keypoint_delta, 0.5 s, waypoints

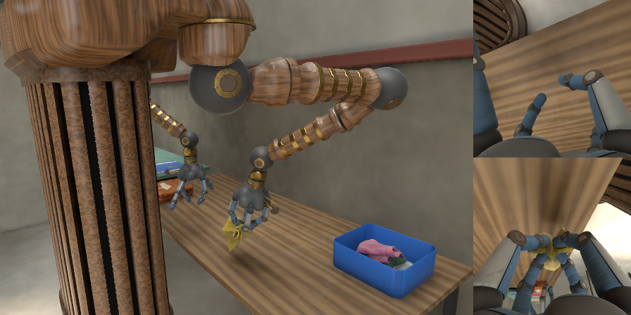R 13 498 1084, -22 94 26, -97 -24 4, 22, tips 0 -21 178, 17 -1 176, 0 21 178, -20 0 177. L -216 500 1374, 0 100 0, -86 0 51, 40, tips 0 29 179, 146 0 157, 0 -30 179, -146 0 157. Base. Camera 649, -1 22 98, 100 4 0

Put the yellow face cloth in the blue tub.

R679422478477492512507497512t500507496i493501497m500489495r510500496 L500500500496500502504500498t500500500i499500501m500500500r500500500 B500500500
